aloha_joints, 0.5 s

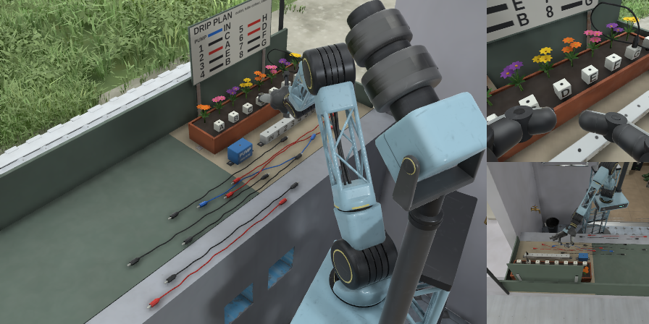R joints 38 30 -15 112 -20 -25 120, 621 -638 1109, 62 -63 -47, -75 -64 -13, 23, tips 0 -24 158, 30 123 159, 0 22 160, -30 125 156. Torso joints 516. Camera -88 957 2276, 36 -67 -65, -88 -47 0
[0.668, 0.525, -0.254, 1.950, -0.344, -0.435, 2.101, 0.15, 0.000, -0.024, 0.158, 0.030, 0.123, 0.159, 0.000, 0.022, 0.160, -0.030, 0.125, 0.156, 0.516]

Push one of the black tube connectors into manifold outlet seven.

[0.396, 0.415, -0.322, 2.053, -0.070, -0.157, 2.095, 0.15, 0.000, -0.024, 0.158, 0.030, 0.125, 0.157, 0.000, 0.022, 0.160, -0.030, 0.125, 0.156, 0.517]
